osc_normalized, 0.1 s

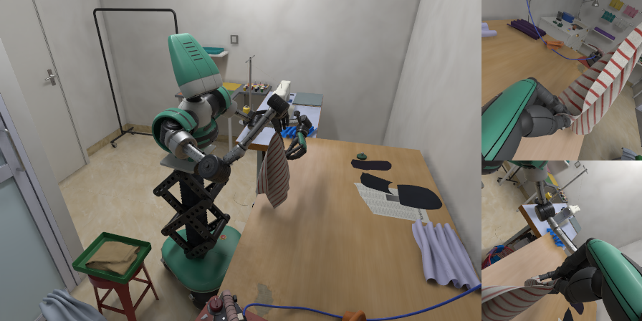R 459 -68 1206, 14 30 -94, -40 89 22, 0, tips 14 42 124, 21 49 125, 4 45 124, -13 47 121, -28 49 110. L 486 49 1026, -60 -60 -53, -72 69 4, 0, tips 15 -44 125, 21 -54 127, 3 -47 126, -13 -47 122, -27 -49 109. Base. Camera 703 -1200 1731, -30 81 -51, 94 34 -1

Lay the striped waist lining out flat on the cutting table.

[0.012, -0.011, -0.015, -0.004, -0.002, -0.025, 1.00, 0.000, 0.000, 0.000, 0.000, 0.000, 0.000, 0.000, 0.000, 0.000, 0.000, 0.000, 0.000, 0.000, 0.000, 0.000, 0.010, 0.020, 0.019, 0.027, -0.036, 0.037, 1.00, 0.000, 0.000, 0.000, 0.000, 0.000, 0.000, 0.000, 0.000, 0.000, 0.000, 0.000, 0.000, 0.000, 0.000, 0.000, 0.000, 0.000, 0.000]
